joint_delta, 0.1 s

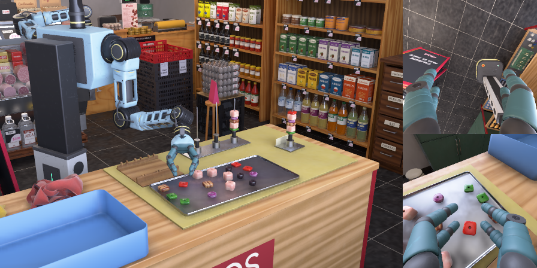R joints -1 -7 96 114 -35 -73 139, -102 -628 75, -62 -45 -64, -59 81 0, 40, tips 19 -28 131, 19 28 131, -19 27 131, -19 -28 131. L joints 123 75 -111 111 102 -98 126, 419 342 302, 0 0 -100, 0 -100 0, 112, tips 19 66 131, 19 -66 131, -19 -66 131, -19 66 131. Torso joints 822. Base. Camera -1313 -1493 751, 79 51 -34, 55 -84 0

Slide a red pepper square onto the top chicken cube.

R513515499483470487523499i500500500m500500500r500500500 L500500500500500500500500 B500500500
